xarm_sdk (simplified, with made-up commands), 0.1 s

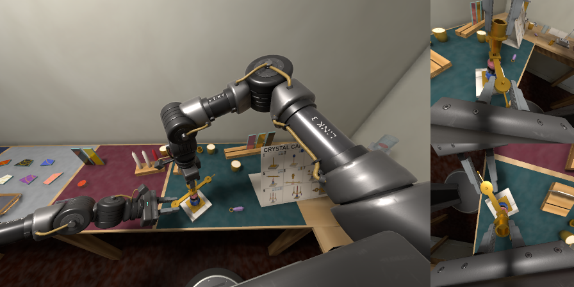R 456 -4 1031, 0 0 -100, 97 23 0, 28. L 416 72 957, 11 -86 -50, -99 -13 0, 31. Base. Camera 131 -20 1521, 71 -18 -68, -25 -97 0
right.set_servo_cartesian([455.7, -3.9, 1030.9, -180.0, 0.1, 103.4])
right.set_gripper_position(213)
left.set_servo_cartesian([416.0, 72.0, 956.8, -179.6, -60.0, -82.9])
left.set_gripper_position(239)
base.move(0.0, 0.0, 0.0)

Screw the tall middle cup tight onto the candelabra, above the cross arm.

right.set_servo_cartesian([454.9, -3.5, 1023.7, -179.9, 0.1, 103.3])
right.set_gripper_position(176)
left.set_servo_cartesian([416.0, 72.0, 956.7, -179.6, -60.0, -82.9])
left.set_gripper_position(203)
base.move(-0.1, 0.0, 0.0)
